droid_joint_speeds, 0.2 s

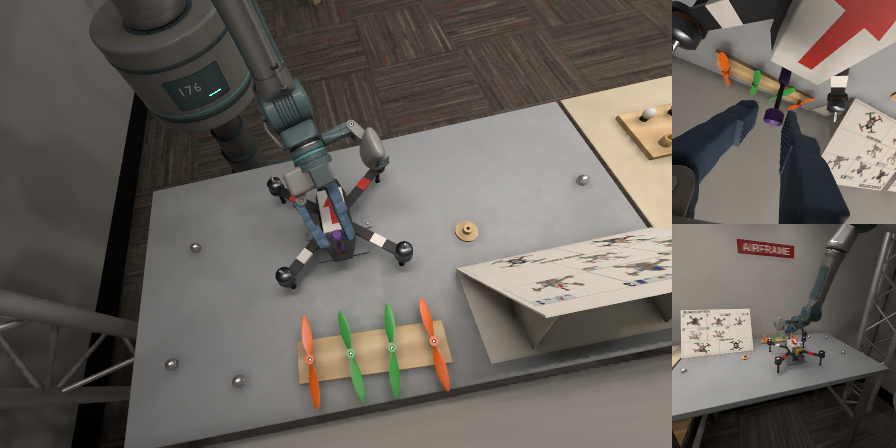R joints -17 58 105 24 -38 -9, 725 141 151, 81 -2 -59, 3 100 0, 33. Torso joints 339. Base. Camera 968 73 684, -45 10 -89, 45 89 -12

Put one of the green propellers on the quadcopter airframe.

[-0.01, -0.11, 0.11, 0.02, 0.00, -0.01, 0.63, 0.000, 0.000, 0.000, 0.00]
